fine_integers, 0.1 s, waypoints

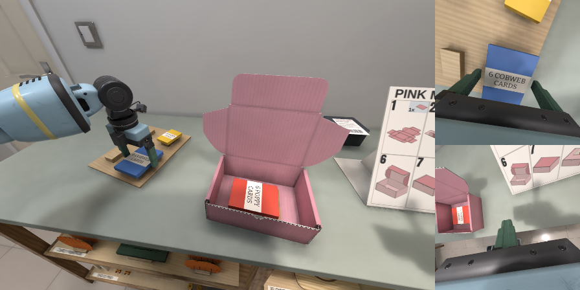R 394 -358 180, 44 20 -87, -1 -97 -23, 0. L 575 304 44, 1 0 -100, -27 -96 0, 108. Base. Camera 232 10 378, 79 10 -60, 12 -99 0
39425,-35807,18043,-28398,984,-6592,0,57543,30359,4357,31098,-4274,133,10762,0,0,0

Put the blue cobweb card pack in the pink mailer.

39519,-35739,18008,-28402,989,-6583,0,57474,30443,4071,31079,-4482,168,10762,19,23,-4
